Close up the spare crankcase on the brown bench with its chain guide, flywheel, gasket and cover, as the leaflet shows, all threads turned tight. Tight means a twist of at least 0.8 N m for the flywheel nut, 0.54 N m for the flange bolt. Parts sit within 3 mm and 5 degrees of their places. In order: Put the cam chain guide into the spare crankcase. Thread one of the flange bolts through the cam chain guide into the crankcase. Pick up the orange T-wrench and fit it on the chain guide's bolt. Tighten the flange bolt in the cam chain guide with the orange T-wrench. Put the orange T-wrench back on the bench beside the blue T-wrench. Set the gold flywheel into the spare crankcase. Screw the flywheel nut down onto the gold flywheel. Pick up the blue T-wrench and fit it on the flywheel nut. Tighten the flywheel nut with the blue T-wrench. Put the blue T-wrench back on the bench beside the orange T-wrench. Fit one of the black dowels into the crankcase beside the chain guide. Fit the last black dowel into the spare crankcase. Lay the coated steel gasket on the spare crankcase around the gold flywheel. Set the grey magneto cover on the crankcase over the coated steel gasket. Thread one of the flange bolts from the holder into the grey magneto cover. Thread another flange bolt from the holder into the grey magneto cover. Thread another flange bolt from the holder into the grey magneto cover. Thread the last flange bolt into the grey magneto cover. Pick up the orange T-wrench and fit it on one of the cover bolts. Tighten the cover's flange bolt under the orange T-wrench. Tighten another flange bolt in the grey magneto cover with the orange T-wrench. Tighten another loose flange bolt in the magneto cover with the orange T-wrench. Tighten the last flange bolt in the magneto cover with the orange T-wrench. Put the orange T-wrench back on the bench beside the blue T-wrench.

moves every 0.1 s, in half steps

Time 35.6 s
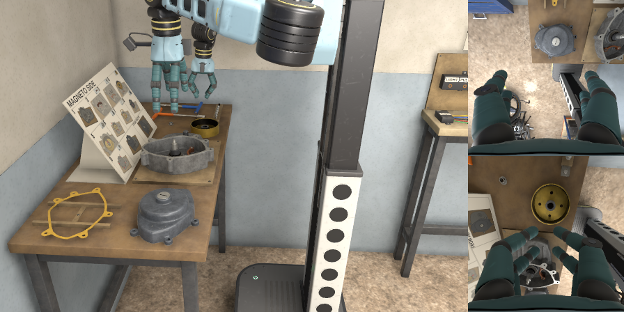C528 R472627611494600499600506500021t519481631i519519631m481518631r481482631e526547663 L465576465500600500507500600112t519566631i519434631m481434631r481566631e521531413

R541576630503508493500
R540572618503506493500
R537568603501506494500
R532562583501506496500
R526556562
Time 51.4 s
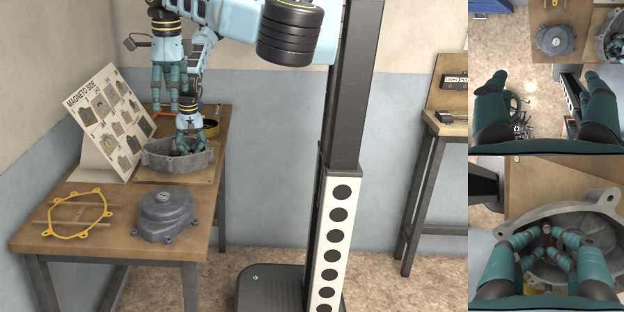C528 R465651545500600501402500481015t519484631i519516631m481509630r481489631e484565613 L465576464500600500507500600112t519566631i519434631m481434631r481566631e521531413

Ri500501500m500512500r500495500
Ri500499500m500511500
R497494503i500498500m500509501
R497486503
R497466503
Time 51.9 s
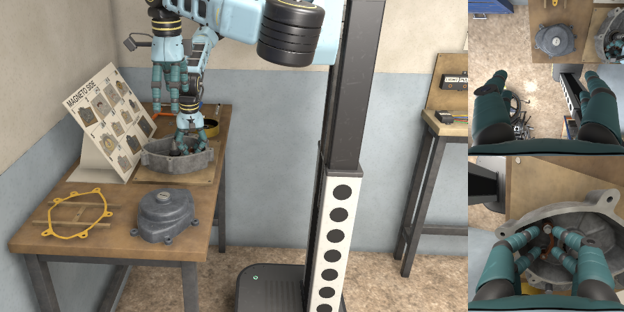C528 R466650545500600501402500481017t519483631i519517631m481518630r481484631e484565613 L465576464500600500507500600112t519566631i519434631m481434631r481566631e521531413

R497450503
R501454504m500502501
R503468503m500496500
Rm500495500
Rm500495500
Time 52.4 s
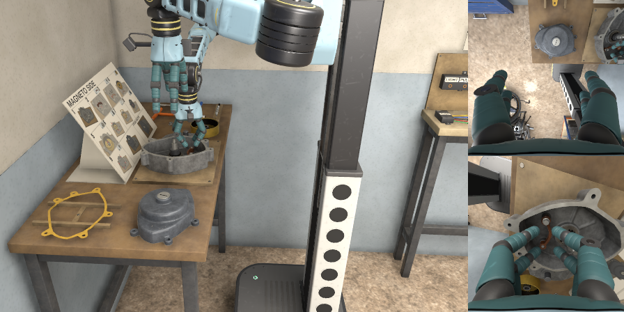C528 R465642546500600500402500481017t519483631i519516631m481519631r481484631e483561615 L465576465500600500507500600112t519566631i519434631m481434631r481566631e521531413

hold
hold
R499472513500504500500t499496500i500505500m500504500r500495500
R496444528500510500500
R488422556500528500500i500504500
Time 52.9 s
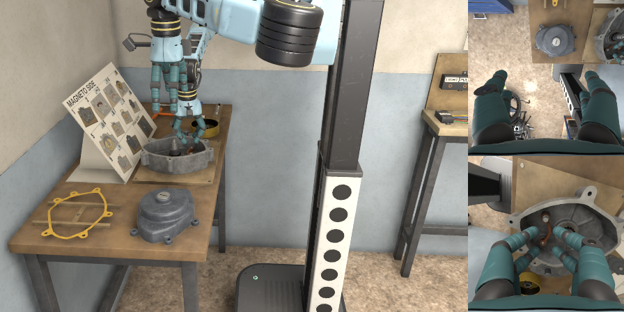C528 R464639547500600500401500483022t518481631i519519631m481519631r481481631e482559617 L465576464500600500507500600112t519566631i519434631m481434631r481566631e521531413

R482416586500546500500t500499500
R472418615500562500500
R466424636500570500500
R461434650500576498500
R458440654500578498500
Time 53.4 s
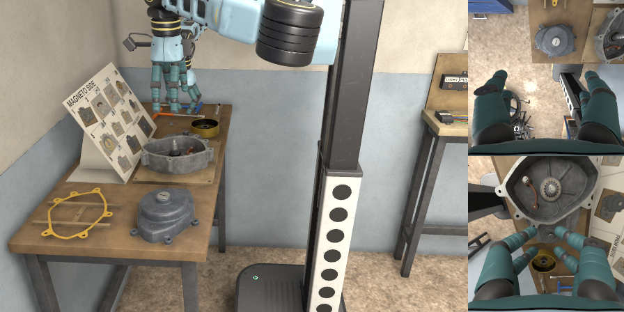C528 R458622570500600499403500525025t518479631i519521631m481521631r481479631e490550638 L465576465500600500507500600112t519566631i519434631m481434631r481566631e521531413

R456446657502578498500
R454450657502578500500
R454454657502578500500
R452458658502578500500
R450460658502578500500
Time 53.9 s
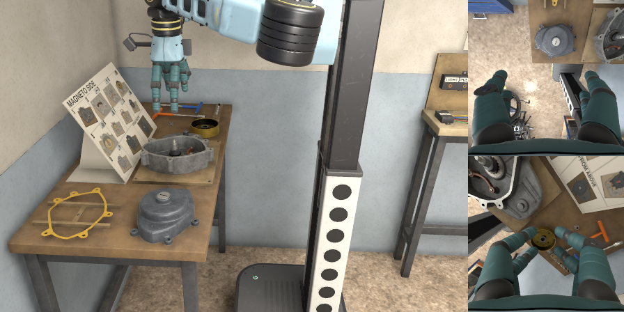C528 R448612603501600499432501573025t518479631i519521631m481521631r481479631e504543654 L465576465500600500507500600112t519566631i519434631m481434631r481566631e521531413

R450464658502578500500
R450466656502576500500
R449470652502574502500
R453476643502570502500
R457482630502566502500
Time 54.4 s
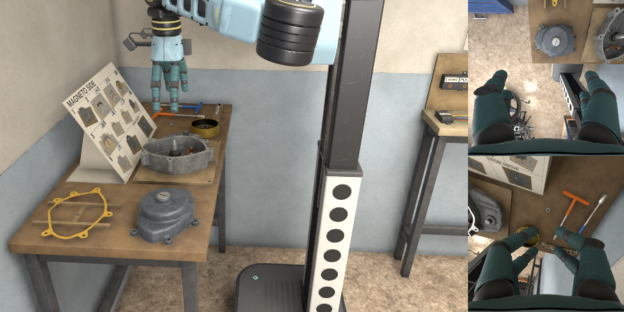C528 R437605636501600499481501598025t518479631i519521631m481521631r481479631e510540658 L465576465500600500507500600112t519566631i519434631m481434631r481566631e521531413

R463490612502558500500
R467496595502548502500
R476506571502532502500
R483514547502518502500
R491514526
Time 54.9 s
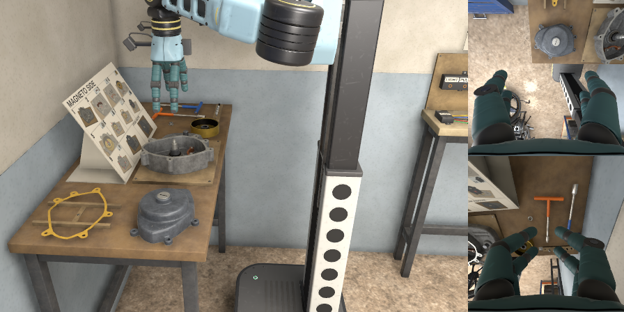C528 R430605655500600499513501599025t518479631i519521631m481521631r481479631e506540656 L465576465500600500507500600112t519566631i519434631m481434631r481566631e521531413

hold
hold
R502500500
R502500500
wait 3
R502498500500502500500
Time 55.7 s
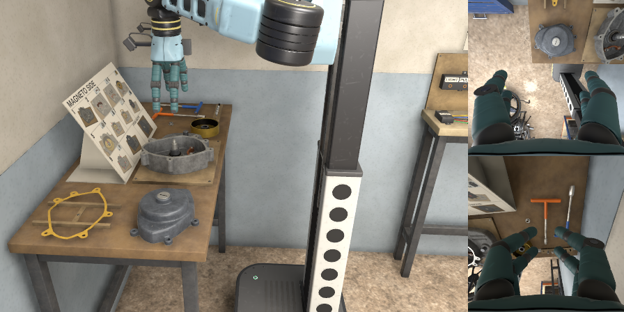C528 R429606657500600499514501599025t518479631i519521631m481521631r481479631e506541656 L465576465500600500507500600112t519566631i519434631m481434631r481566631e521531413

R502502500 L502502500
R502510500e496506499 L502510500e498512500
R504522499e496518499 L502524500e498526500
R504536499e498536498 L502538500e498542500
R504550499e498550498 L504550499e498550500
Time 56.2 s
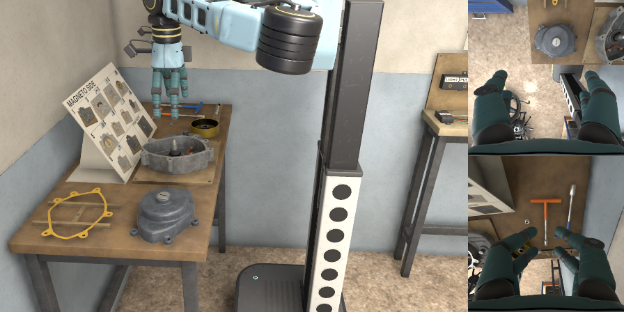C528 R429609656500600499515501599025t518479631i519521631m481521631r481479631e505543656 L465579465500600500507500600112t519566631i519434631m481434631r481566631e521534413

R502562500e495558497 L504562499e500554500
R502564500e495558497 L502562500e500554500
R502558500e495556497 L502560500e498554500
R502552500e498554498 L502554500e498554500
R502552500e498554498 L502552500e498554500
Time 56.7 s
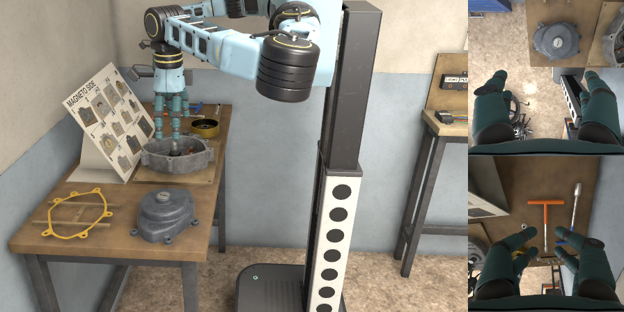C528 R429622656500600499515501599025t518479631i519521631m481521631r481479631e505555655 L465592465500600500507500600112t519566631i519434631m481434631r481566631e521545413

R502552500e498554498 L502552500e498554500
R502552500e498554498 L502552500e498554500
R502552500e498554498 L502554500e498556500
R502554500e498556498 L502554500e498558500
R504556499e498558498 L504556499e498558500
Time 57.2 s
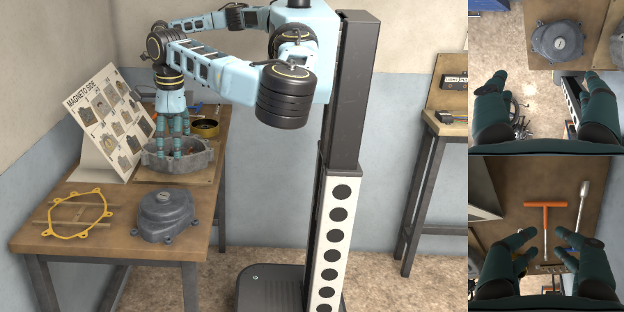C528 R429634656500600499515501599025t518479631i519521631m481521631r481479631e505566655 L465604465500600500507500600112t519566631i519434631m481434631r481566631e521557413

R504554499e498558498 L504556499e498558500
R504554499e498558498 L502554500e498556500
R502552500e497556497 L502554500e496556501
R502550500e498554498 L502550500e496554501
R502542500e498550498 L502542500e496552501
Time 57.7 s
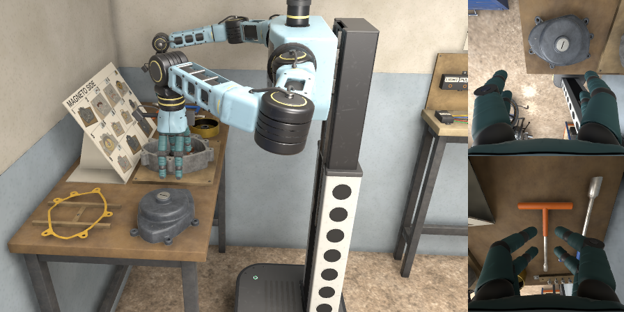C528 R429646656500600499515501599025t518479631i519521631m481521631r481479631e505578655 L465616465500600500507500600112t519566631i519434631m481434631r481566631e521569413

R502530500e498540498 L502530500e496544501
hold
hold
hold
hold
R502516498
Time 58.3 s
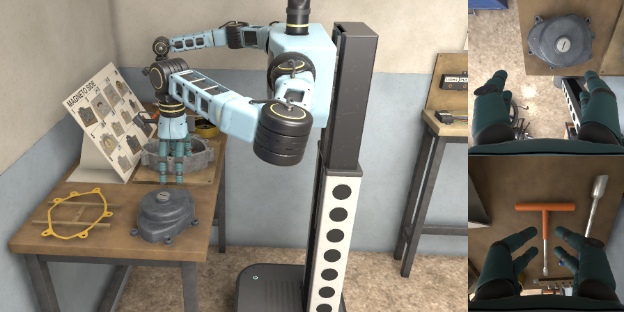C528 R429649657500600499515501599025t518479631i519521631m481521631r481479631e505583656 L465619465500600500507500600112t519566631i519434631m481434631r481566631e521574413

R502532498
R502544498
R502546498500498500500
R502534498
R502520498
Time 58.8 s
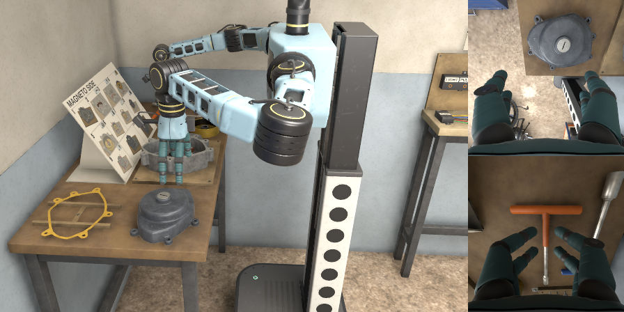C528 R429657656500600499514501599025t518479631i519521631m481521631r481479631e504586654 L465619465500600500507500600112t519566631i519434631m481434631r481566631e521574413

hold
hold
hold
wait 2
R503500497
hold
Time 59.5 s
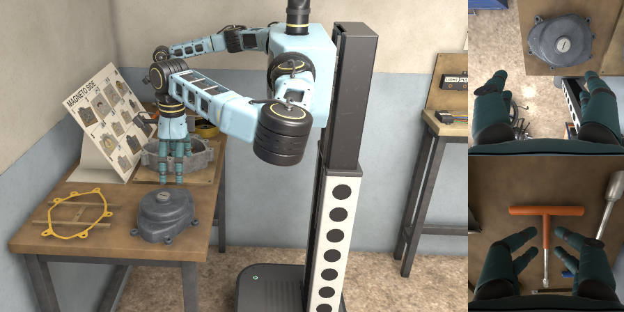C528 R429658656500600499514501599025t518479631i519521631m481521631r481479631e504586654 L465619465500600500507500600112t519566631i519434631m481434631r481566631e521574413

hold
hold
R502510500
R502520500
R502528500
R502530502
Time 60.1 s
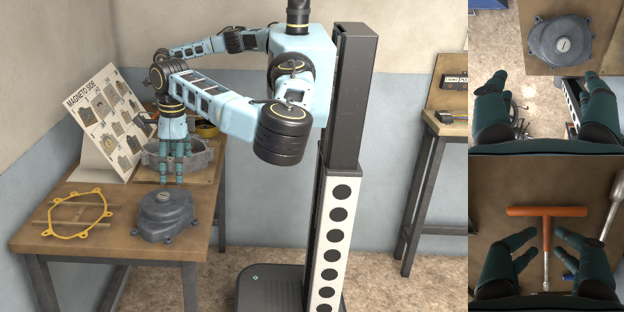C528 R429661656500600499514501599025t518479631i519521631m481521631r481479631e504588654 L465619465500600500507500600112t519566631i519434631m481434631r481566631e521574413

R500524500
R500516500t500504500i500496500m500495500r500504500
R502508500
Rt500505500i500496500m500495500r500504500
Rt500505500i500496500m500495500r500504500
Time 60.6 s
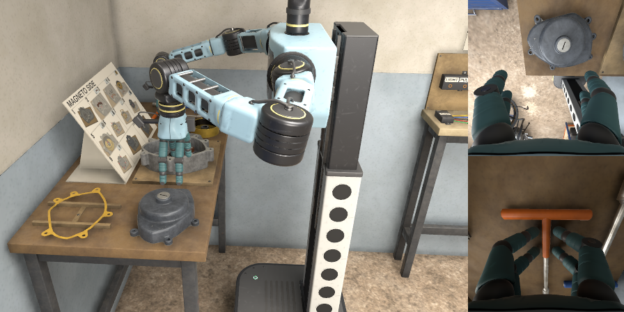C528 R429664656500600499514501599018t518483631i519518631m481518631r481482631e503589653 L465619465500600500507500600112t519566631i519434631m481434631r481566631e521574413

Rt500504500i500496500m500495500r500504500 L502500502
Rt500505500i500496500m500495500r500504500
Rt500505500i500496500m500495500r500504500
Rt501500500i500495500m500495500r500504500
Rt500499500i500501500m500499500r500504501
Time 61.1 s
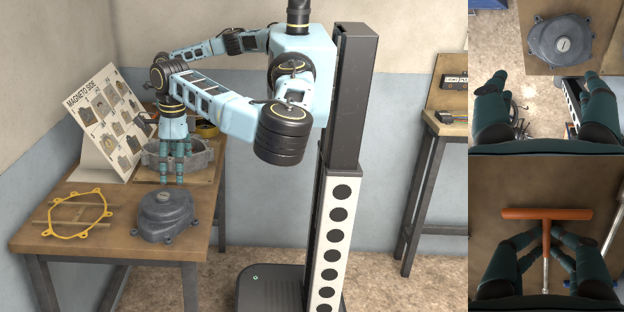C528 R429664656500600500514500599010t519488631i519514632m481513632r481487631e503589653 L465620465500600500507500600112t519566631i519434631m481434631r481566631e521574413

Rt500504499i500495498m500494498r500504499
Rt500512496i500486494m500485494r500513494
Rt500517493i500476489m500476488r500522488
Rt500517491i500474486m500473485r500524486
Rr500523487
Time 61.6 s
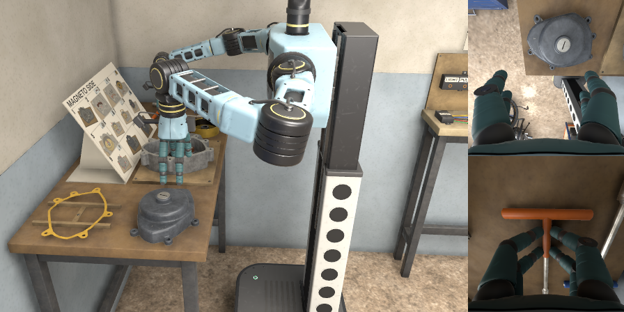C528 R429664656500600499514501599006t519491631i519513631m481512631r481490630e503589653 L465620465500600500507500600112t519566631i519434631m481434631r481566631e521574413

hold
Rt500515492i500475487m500475486
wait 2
R502494500
R502484500
R502466500
R504450499
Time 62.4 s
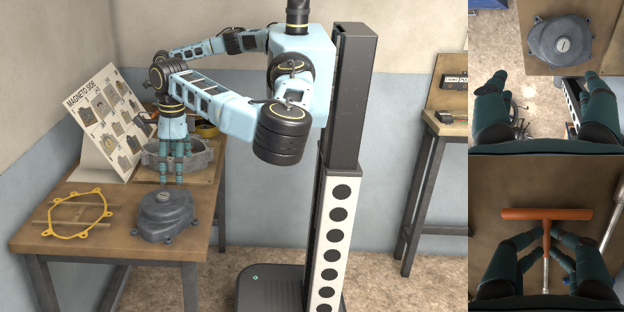C528 R429662656500600499514501599006t519490630i519513631m481512631r481490630e503588653 L465620465500600500507500600112t519566631i519434631m481434631r481566631e521574413

R504458499
R502472500
hold
hold
hold
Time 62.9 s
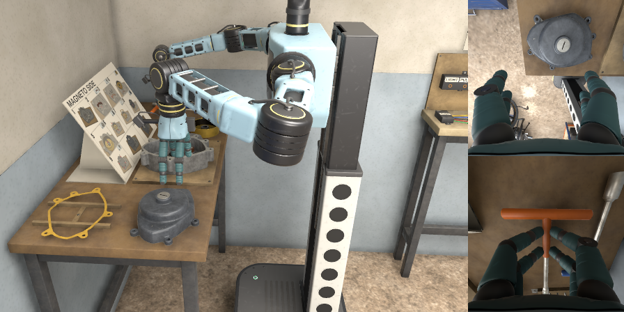C528 R429657656500600499514501599006t519490630i519513631m481512631r481490630e504586654 L465620465500600500507500600112t519566631i519434631m481434631r481566631e521574413

hold
R504494499 L504498499
R504488499e498490498 L502490498e498490500
R504476499e498478498 L502478498e498478500
R502462498e498464498 L502464500e498464500
R502450498e498454498 L504452499e496454501
